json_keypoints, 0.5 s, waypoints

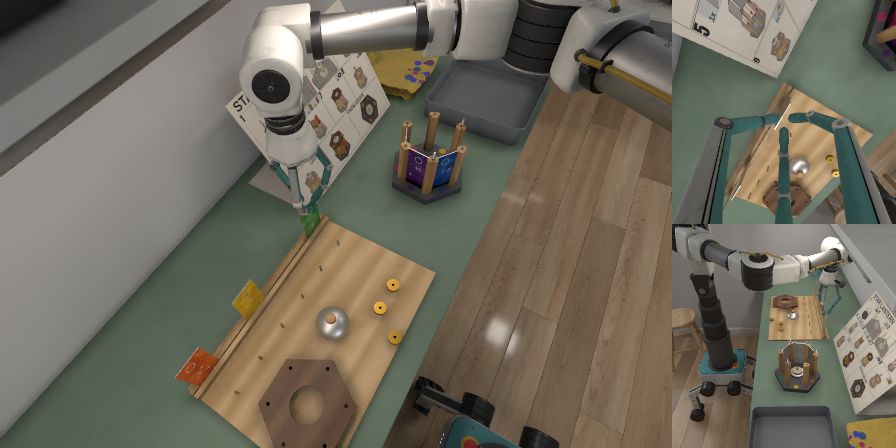R 609 -229 139, 0 0 -100, -100 3 0, 16, tips 0 -14 200, 12 7 199, -12 7 199. Base. Camera 312 67 706, 33 -41 -85, -86 -51 -8
{"arm": {"points": [608.6, -229.3, 259.1, 626.5, -229.3, 139.1, 590.7, -228.4, 139.2], "thumb": [0.0, -14.3, 199.8], "index": [12.4, 7.4, 199.2], "middle": [-12.3, 7.1, 199.4]}, "base": [0.0, 0.0, 0.000]}

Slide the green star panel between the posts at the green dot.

{"arm": {"points": [611.6, -228.9, 228.9, 629.3, -228.9, 108.9, 593.8, -228.0, 108.9], "thumb": [0.0, -14.2, 199.8], "index": [12.5, 7.7, 199.1], "middle": [-12.5, 7.1, 199.4]}, "base": [0.0, 0.1, 0.000]}
